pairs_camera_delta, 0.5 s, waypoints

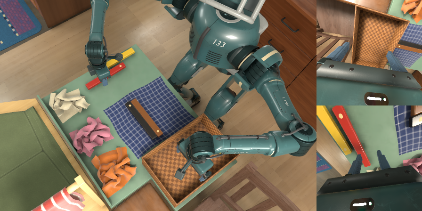R -239 -115 1308, -4 42 91, 49 80 -35, 44. L 110 195 1026, -4 42 91, -61 -73 31, 110. Base. Camera 1212, 4 -42 -91

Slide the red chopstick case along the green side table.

R: position x=-23 y=-8 z=+34 rotation rx=+0.2 ry=-3.1 rz=-7.1 grip=-3 | L: position x=+0 y=+0 z=+0
